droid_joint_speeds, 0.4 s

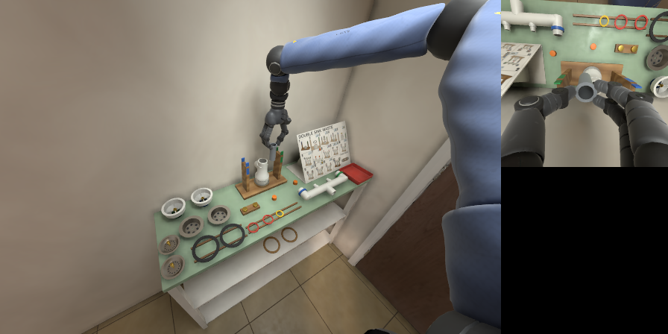R joints 122 31 -122 92 -74 26 36, 841 -226 296, 0 1 -100, -35 94 0, 29, tips 0 -26 176, 15 26 178, -15 25 178. Torso joints 728. Base. Head -8 38. Camera 142 -17 716, 78 -10 -62, -13 -99 0

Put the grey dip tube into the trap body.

[-0.07, -0.21, 0.03, -0.19, 0.02, 0.05, 0.04, 0.91, 0.000, 0.000, 0.000, 0.000, 0.000, 0.000, 0.000, 0.000, 0.000, 0.002, 0.000, 0.000, 0.000, 0.00, 0.00]
